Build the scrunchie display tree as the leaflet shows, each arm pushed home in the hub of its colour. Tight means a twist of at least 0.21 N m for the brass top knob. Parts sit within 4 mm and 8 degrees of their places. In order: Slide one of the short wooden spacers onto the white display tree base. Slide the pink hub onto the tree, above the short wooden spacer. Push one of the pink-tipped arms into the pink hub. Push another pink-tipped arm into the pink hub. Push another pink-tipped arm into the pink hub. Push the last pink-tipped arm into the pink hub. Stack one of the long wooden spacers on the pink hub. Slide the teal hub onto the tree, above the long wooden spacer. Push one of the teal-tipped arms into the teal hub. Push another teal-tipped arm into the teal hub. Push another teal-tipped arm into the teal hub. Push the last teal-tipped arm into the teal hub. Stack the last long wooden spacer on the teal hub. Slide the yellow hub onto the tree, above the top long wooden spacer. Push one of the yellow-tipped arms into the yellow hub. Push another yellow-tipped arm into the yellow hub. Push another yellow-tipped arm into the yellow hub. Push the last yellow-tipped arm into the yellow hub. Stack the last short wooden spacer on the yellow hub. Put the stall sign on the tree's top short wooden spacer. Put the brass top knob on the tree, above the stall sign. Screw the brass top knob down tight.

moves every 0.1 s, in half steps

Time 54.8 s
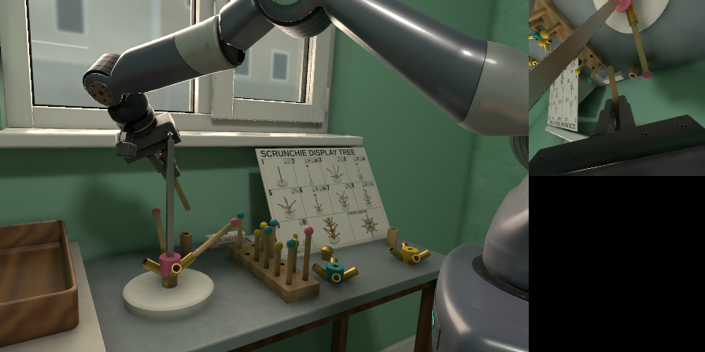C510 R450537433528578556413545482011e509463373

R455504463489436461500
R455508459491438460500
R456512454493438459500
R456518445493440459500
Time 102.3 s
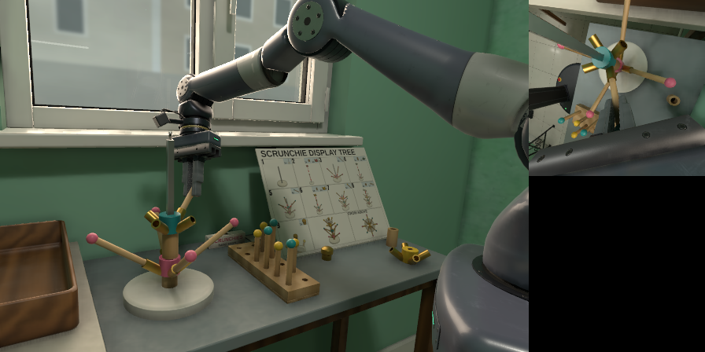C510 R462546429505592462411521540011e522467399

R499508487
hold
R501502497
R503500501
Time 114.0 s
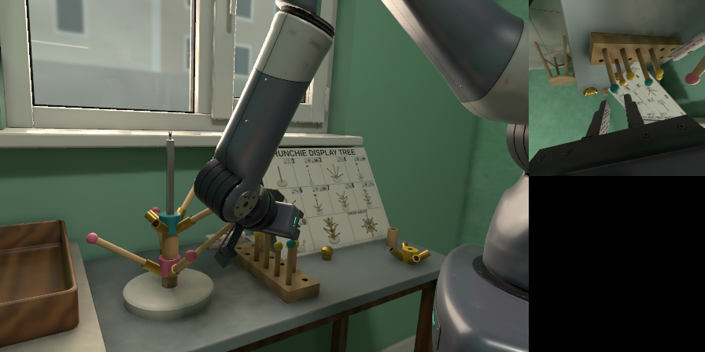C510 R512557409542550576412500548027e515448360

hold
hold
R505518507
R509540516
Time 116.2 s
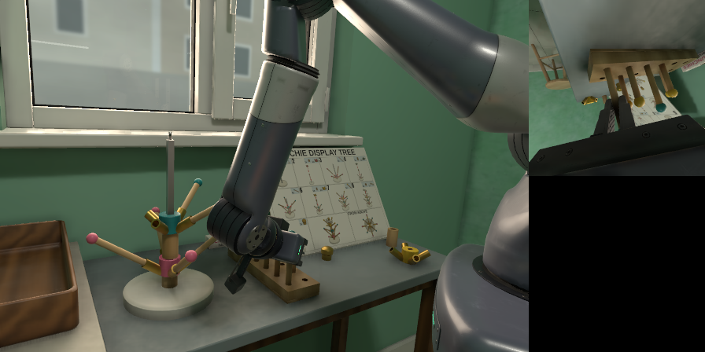C510 R516569415541551576412500548011e509459366

R496430491491494495500
R487412482487488490500
R476402467481484487500
R463406451477482484500
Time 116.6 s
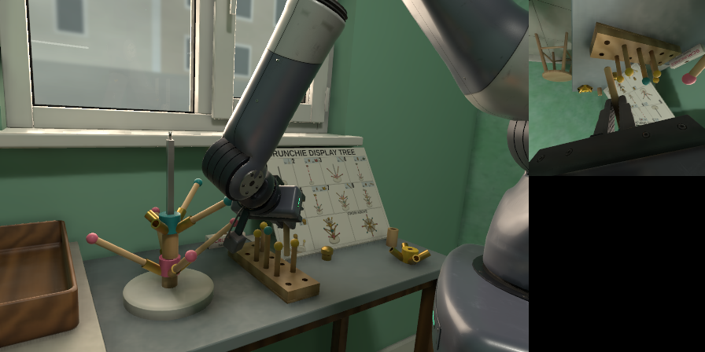C510 R511550410538556573408512538011e520442361

R450414441475480483500
R439426435472476482500
R427436434471472480500
R416446434470468481500
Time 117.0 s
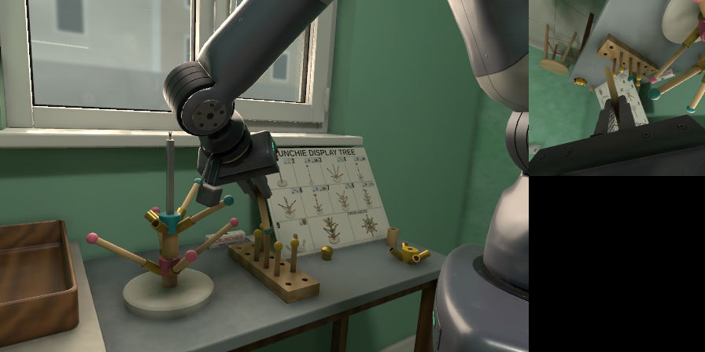C510 R497535395533566568406531515011e530431352

R403458440470466481500
R394468448470464481500
R388480464470462482500
R385492483471462484500
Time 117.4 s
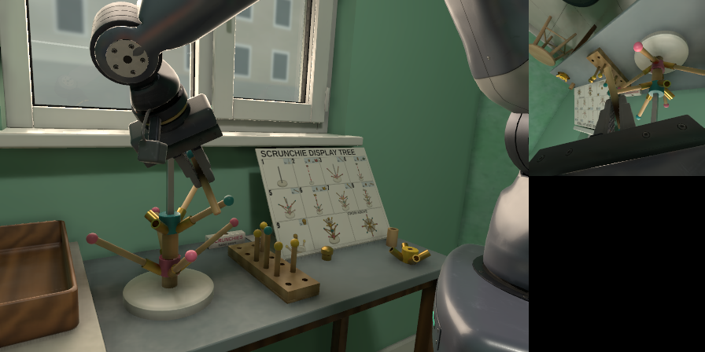C510 R473529385525576559412543482011e528433348

R383502502473462484500
R383510523474460485500
R391518546475460489500
R399522564478462490500
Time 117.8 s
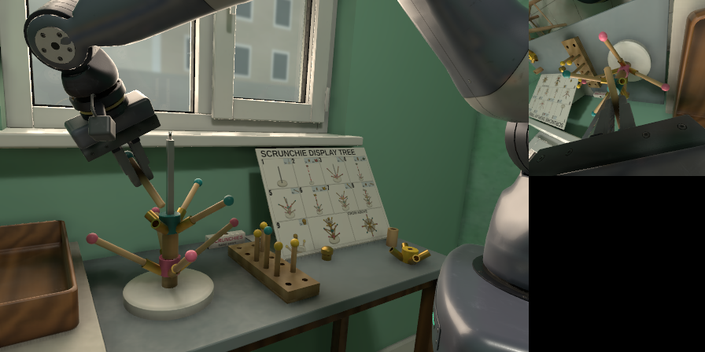C510 R448531390518585550427546449011e516445352

R410528577481464491500
R423532589484466494500
R440534592488470497500
R456536589489476496500
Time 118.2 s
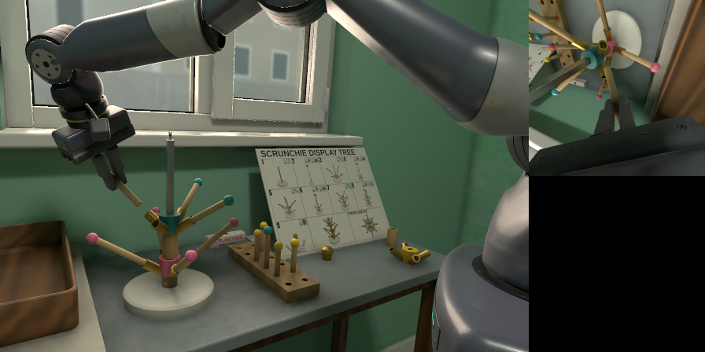C510 R432538408511589543444542429011e506462363

R475532572492484497500
R496526545496490500500
R507514521
R508506508500498500500
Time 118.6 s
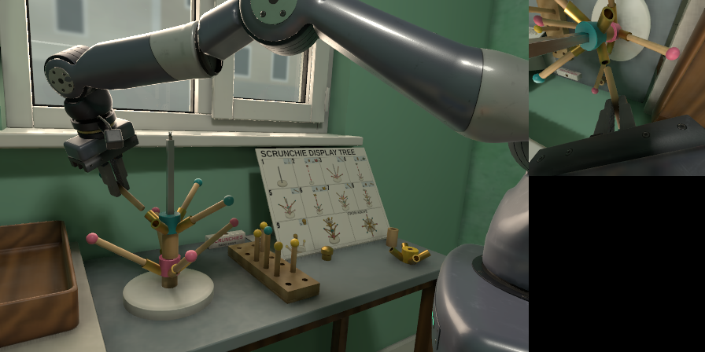C510 R430542416509591541449540424011e504469369

hold
hold
hold
R510502498
R516508497
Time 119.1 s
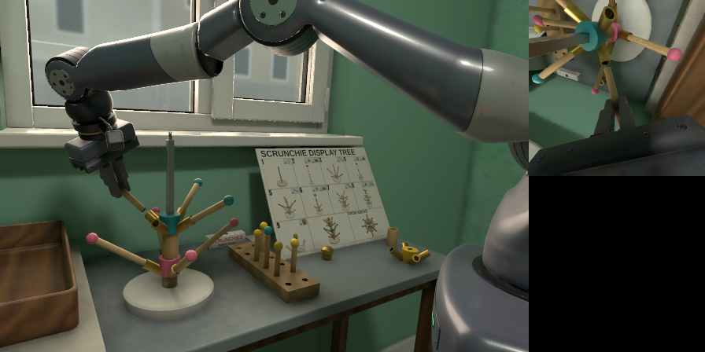C510 R431543416510591541449540424011e504469369

R519510498
R519510498
R520510496
R522514495
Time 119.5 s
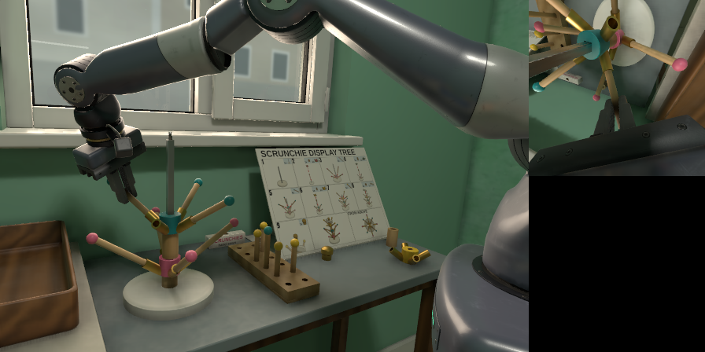C510 R434546416509591541449540424011e506465369

R524514494
R524512494
R515506495
R512506497
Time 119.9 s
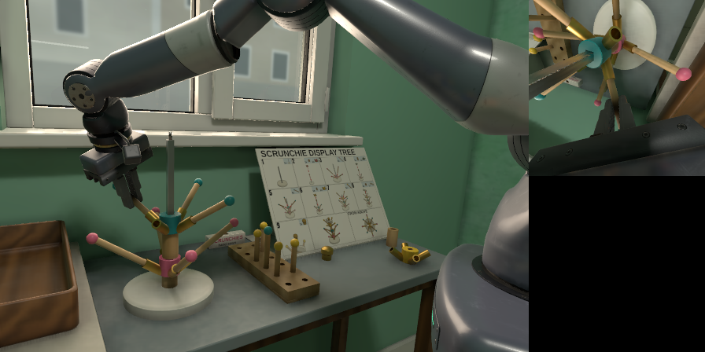C510 R437547415508590542449540424011e508461368

R506504499
R503500501
hold
hold
